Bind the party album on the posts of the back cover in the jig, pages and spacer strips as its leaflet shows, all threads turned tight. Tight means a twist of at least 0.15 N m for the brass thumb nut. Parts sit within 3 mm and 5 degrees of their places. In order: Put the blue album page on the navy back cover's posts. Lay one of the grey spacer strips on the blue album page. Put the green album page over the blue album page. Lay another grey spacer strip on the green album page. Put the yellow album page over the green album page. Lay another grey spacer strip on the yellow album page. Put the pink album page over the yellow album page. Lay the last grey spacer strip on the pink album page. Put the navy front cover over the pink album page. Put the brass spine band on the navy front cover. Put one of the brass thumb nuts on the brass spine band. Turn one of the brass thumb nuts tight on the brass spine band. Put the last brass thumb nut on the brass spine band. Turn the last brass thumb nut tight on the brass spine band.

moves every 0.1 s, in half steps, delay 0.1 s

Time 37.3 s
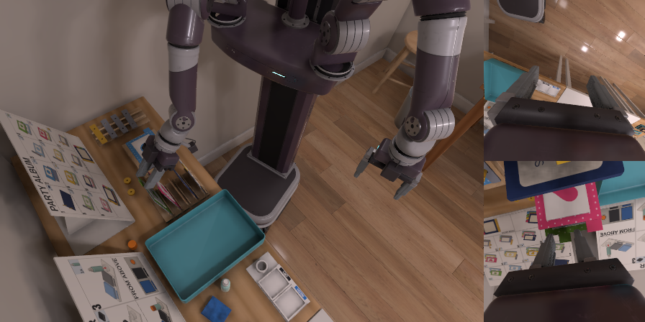C557 R447699357450578462561500421038e484593411 L600668342500600499583500444094e589560389

R494508499
R496504501
hold
R498498502
R498498502
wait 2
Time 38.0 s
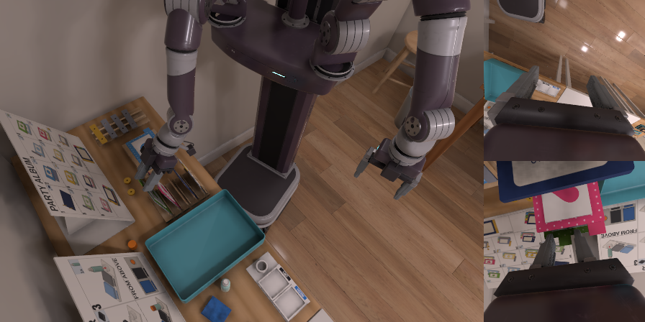C557 R446701357450578462561500421038e483595410 L600668342500600499583500444094e589560389

R500498502500500500462
hold
hold
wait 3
R498490502
R496478501
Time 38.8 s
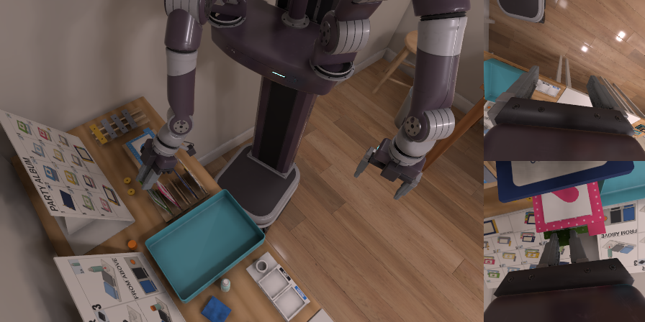C557 R446701356450578462561500421023e483595410 L600668342500600499583500444094e589560389

R492460497
R486446498
R476438505
R468442518
R455454540
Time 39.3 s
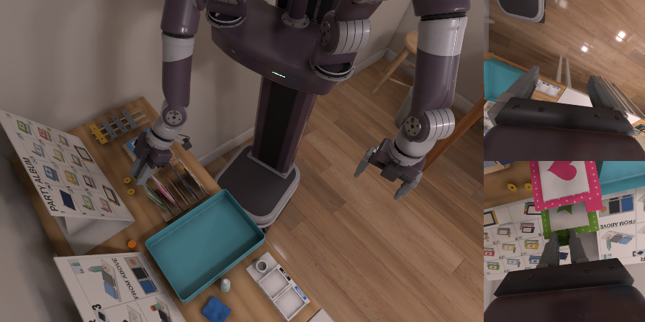C557 R443691356451578462561500421023e482587414 L600668342500600500583500444094e589560389

R443466560
R435476575500502498500
R432484581498504496500
R437492578495506491500
R446498569492510483500
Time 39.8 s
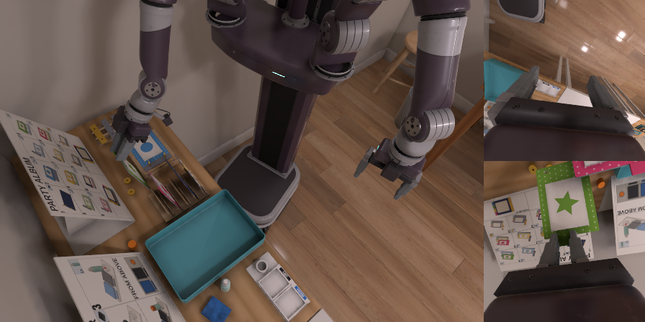C557 R428682371451578461561498420023e472577424 L600668342500600500583500444094e589560389

R455504558489516477500
R460508551489522473500
R466512547491526473500
R469512544493528473500
R473514544497530474500
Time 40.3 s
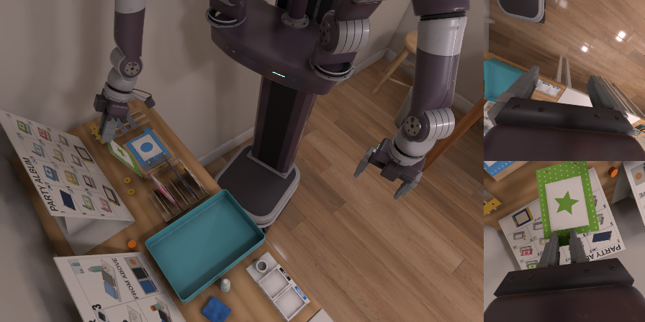C557 R417684385461584461545480413023e461576434 L600668342500600500583500444094e589560389

R473512544501532476500
R477512543505532477500
R479514543507532477500
R483518540507534477500
R487520538505532477500
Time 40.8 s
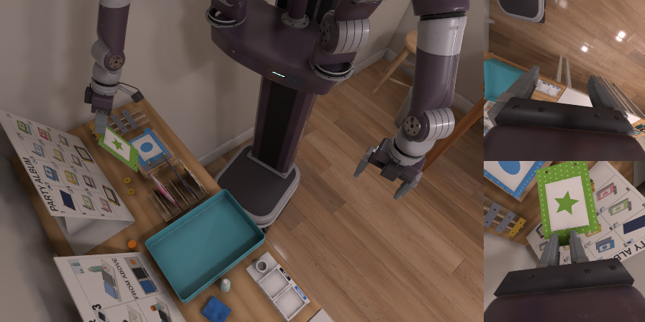C557 R411688396471591472514475404023e455577438 L600668342500600499583500444094e589560389

R490522534505530475500
R496526529503530473500
R498530529498528472500
R499532526496526470500
R502532528494526469500
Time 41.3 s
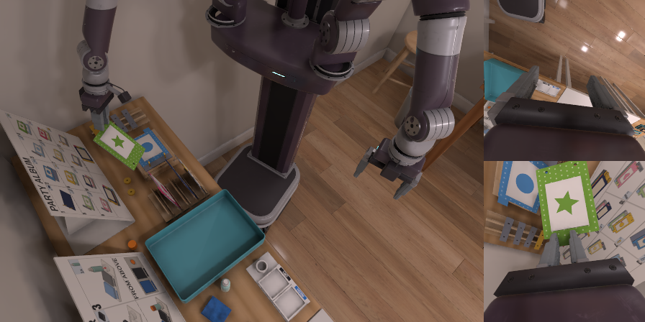C557 R409695404487597481482479404023e448583440 L600668342500600499583500444094e589560389

R502534528494526470500
R504536530494526470500
R508536529494526470500
R512536529492526469500
R514538529492526469500
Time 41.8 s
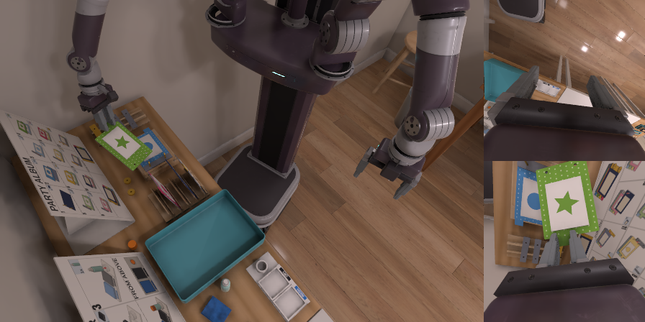C557 R409704410509597477455483413023e439592445 L600668342500600499583500444094e589560389

R514538529490524471500
R518540528490524471500
R519538526488524471500
R523538525488524469500
R521536522489522473500
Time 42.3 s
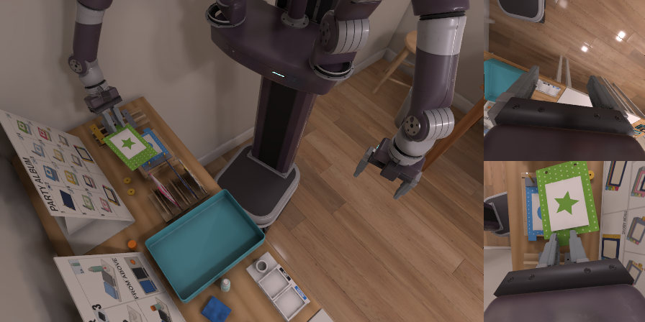C557 R413715417528589465433492426023e431605452 L600668342500600499583500444094e589560389

R520532518491518479500
R516524512494512485500
R509518509495508491500
R507510505
R502506504
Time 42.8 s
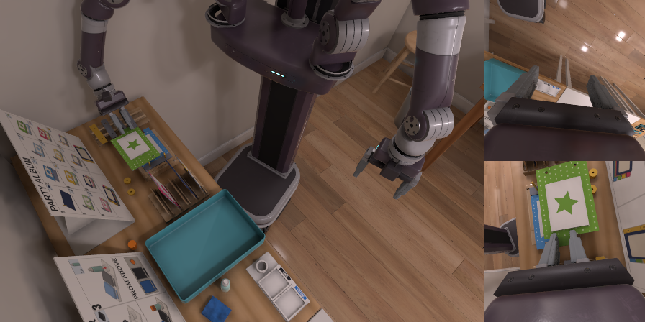C557 R417722421537580454422500437023e427616458 L600668342500600499583500444094e589560389

hold
hold
R502498500
hold
hold
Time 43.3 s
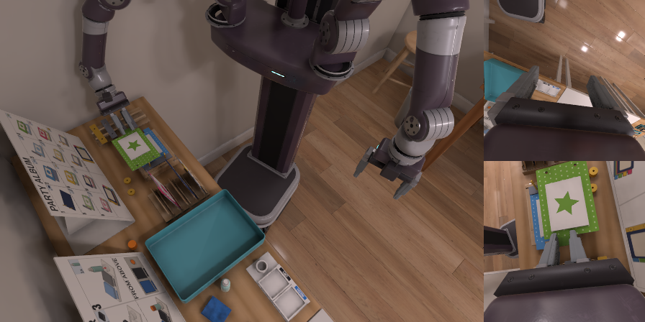C557 R418723421537580453422500437023e427617458 L600668342500600499583499444094e589560389

R500498502
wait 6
R502498500
hold
hold
R502498502
hold
R502498502
R507498505500502498500
R513500510
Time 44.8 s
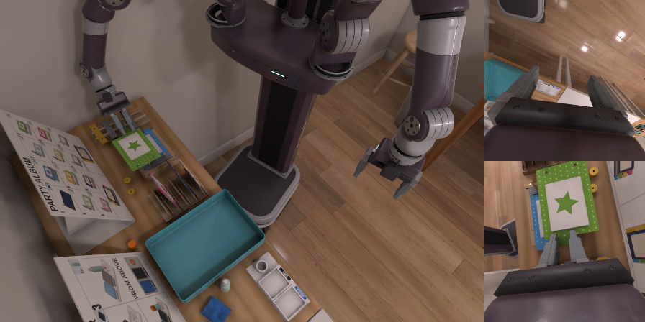C557 R418724421537580453422500437023e427617458 L600668342500600499583499444094e589560389

R525502519
R532504526500500498500
R532502526
R527502521500500498500
R518500514
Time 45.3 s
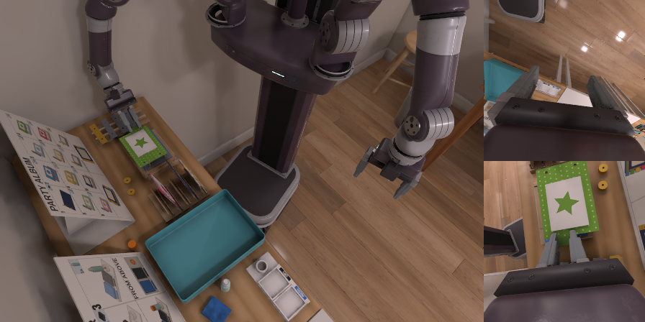C557 R424724426538579452421501438023e427615461 L600668342500600499583499444094e589560389

R509500507
R504500503
R502502502
R500502502
R500504502
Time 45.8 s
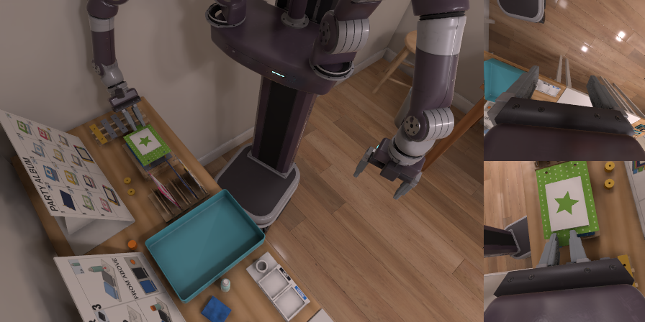C557 R426725427538579453421501438023e427615461 L600668342500600499583499444094e589560389

R500506502
R500508500
R498508500
R498508502
R502506502
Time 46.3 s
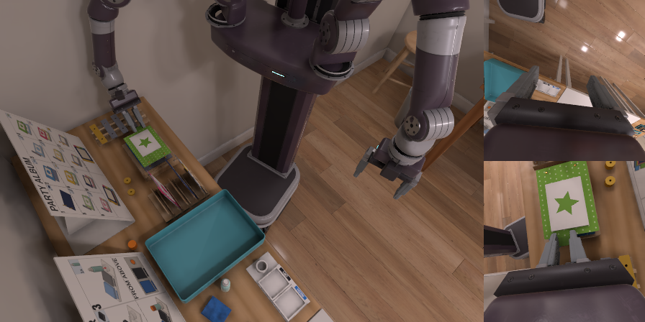C557 R426727427538579453421501438023e427617461 L600668342500600499583499444094e589560389

R504504501
R508502501
R506500501
R502500504
R501500504
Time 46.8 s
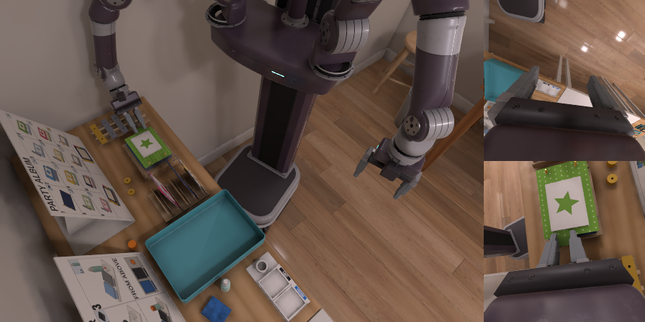C557 R426729427538579452421501438023e427618462 L600668342500600499583499444094e589560389

R498500500
R499500496
R500502498
R500502502
R502502504
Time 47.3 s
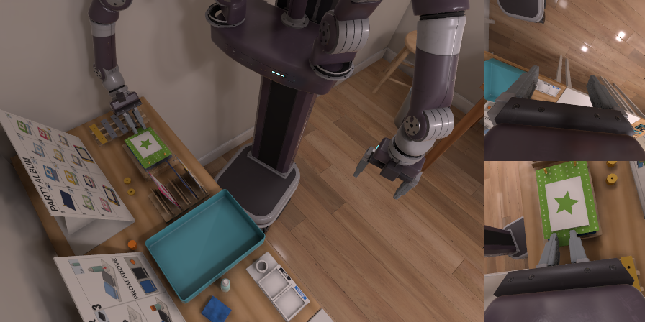C557 R426729427539579453422501438023e427619461 L600668342500600499583499444094e589560389

hold
hold
hold
R500502502
R500508502
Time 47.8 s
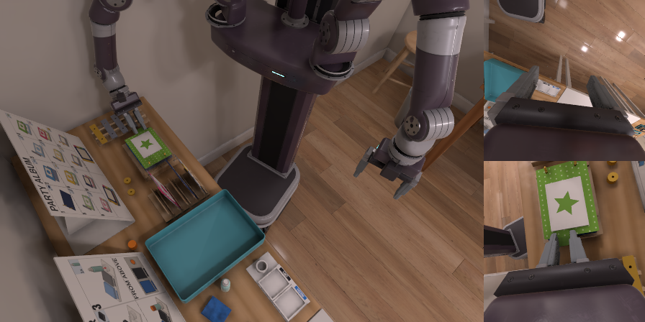C557 R426730427538579453421501438023e427619461 L600668342500600499583499444094e589560389

R500510502
R500510500
R500508500
hold
hold
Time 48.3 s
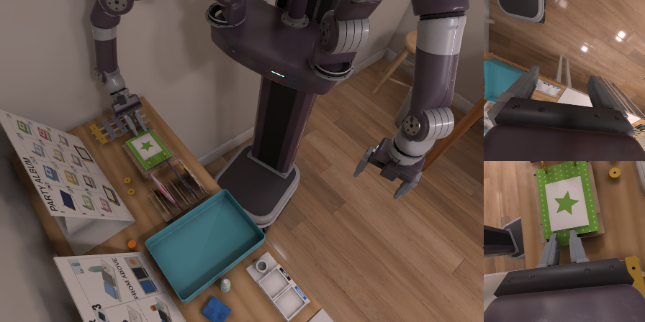C557 R426732427539579453421501438023e427622461 L600668342500600499583499444094e589560389

hold
R500498502500500500510
R500498502500500500509
hold
hold
hold
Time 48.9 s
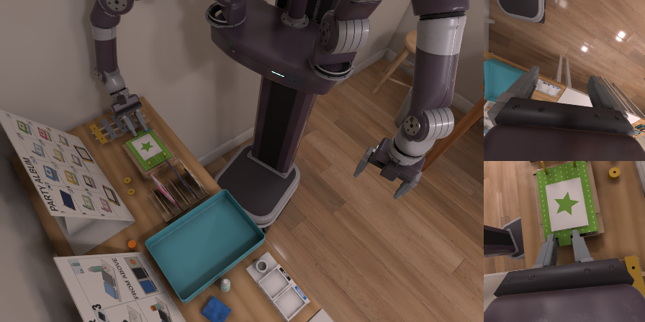C557 R426732427538579453421501438032e427622461 L600668342500600499583499444094e589560389

hold
R498494502
R497488506
R492484513506498503500
R490484519513498504500
R485488524519496508500
R483494528526496511500
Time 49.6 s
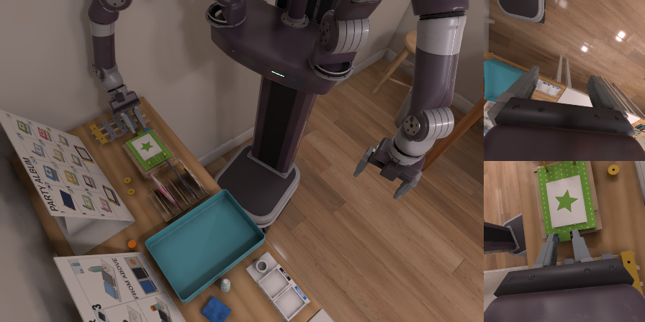C557 R424730429537582456422502438032e427619462 L600668342500600499583499444094e589560389

R480500533532496514500
R480504535535496518500
R476506535533498520500
R474506537531500524500
R471506540530502527500
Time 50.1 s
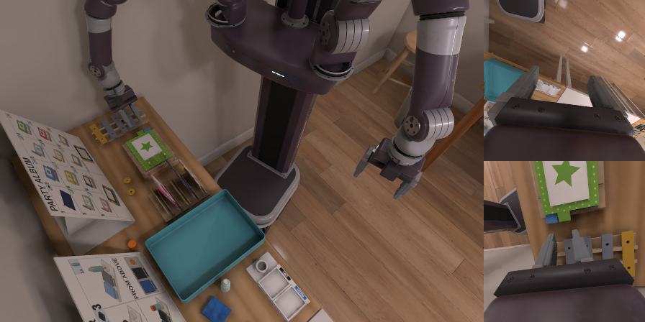C557 R419730438527594480423509437032e428612458 L600668342500600499583499444094e589560389

R469504540526504529500
R470504536520504528500
R475506529513504525500
R484508520506504517500
R492508513503504510500
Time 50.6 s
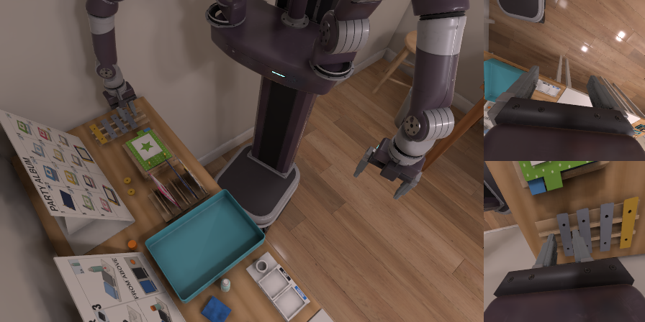C557 R411732447503600500419502441032e429609455 L600668342500600499583499444094e589560389

R497506506
R499504504
R500502502500500502500
hold
hold
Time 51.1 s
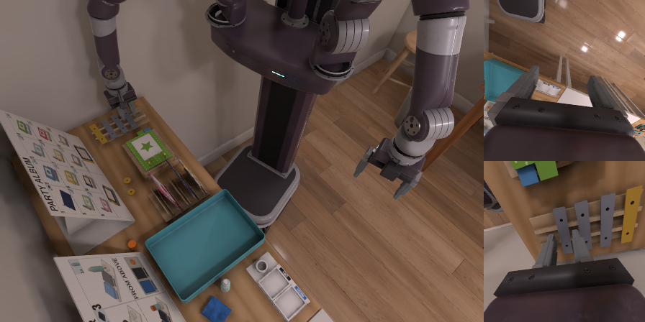C557 R410734449500600500418501443032e429610455 L600668342500600499583499444094e589560389

hold
hold
R500504502
R500510502
R502516502
R502518502
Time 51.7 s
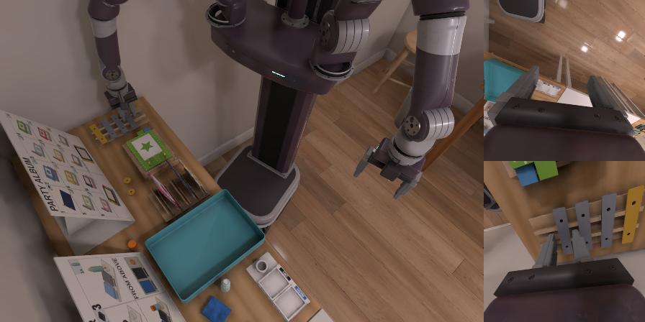C557 R410735449500600501418500443032e429612455 L600668342500600499583500444094e589560389

R502514502
R500510502
hold
R502502502
hold
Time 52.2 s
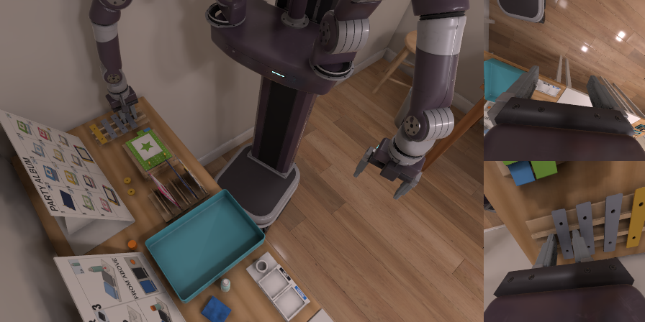C557 R410738449500600500418500443032e429614455 L600668342500600499583500444094e589560389

hold
R502500502
hold
hold
R502500502500500500468
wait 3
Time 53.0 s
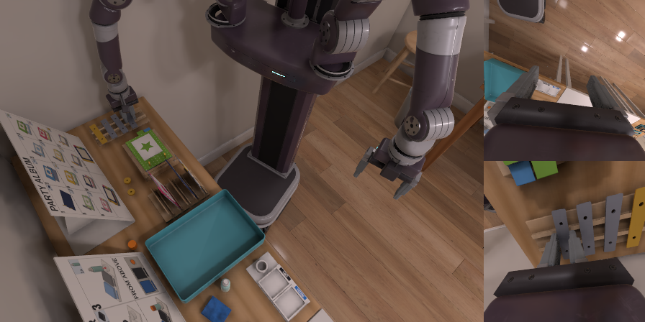C557 R410738449500600500418500443021e429615455 L600668342500600499583500444094e589560389

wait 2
R500492500
R502484498500498500500
R507468493500490500500
R512454486500482500500
R519446475500474498500
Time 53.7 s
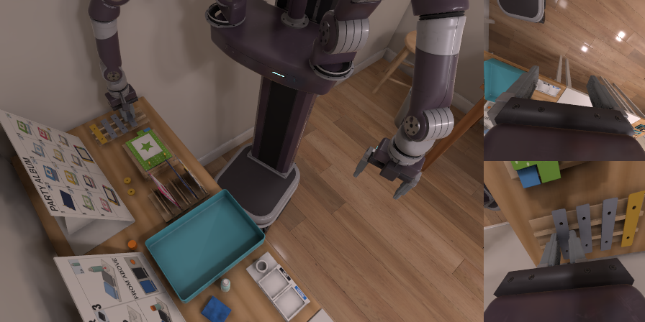C557 R411734447500600500421500439021e429611455 L599668342500600499583499444094e589560389

R524446469500468498500
R527456462500464498500
R529468458500460500500
R531482456500460500500
R533492456500460500500
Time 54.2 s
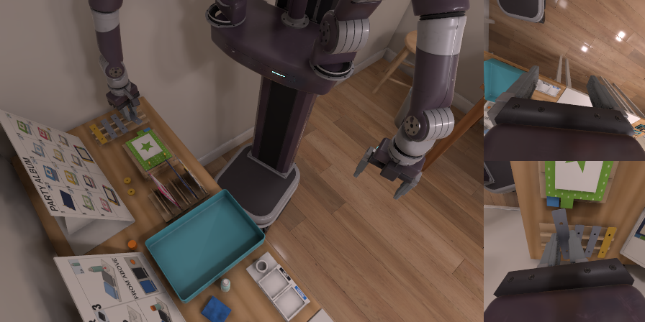C557 R418723437500600501447500415021e436599446 L600668342500600499583499444094e589560389

R533496456500462498500
R535498455500460498500
R533500456500460500500
R533500458500460500500
R531498458498462498500
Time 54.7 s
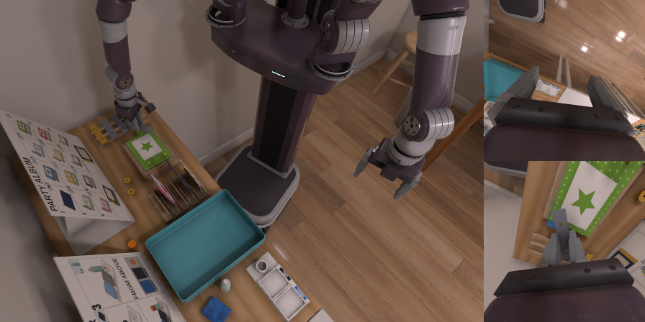C557 R426723426500600501476501403021e442599438 L600668342500600499583499444094e589560389

R531498458498462498500
R531500458500460500500
R531500458500460500500
R531498458500460500500
R531498458498460498500
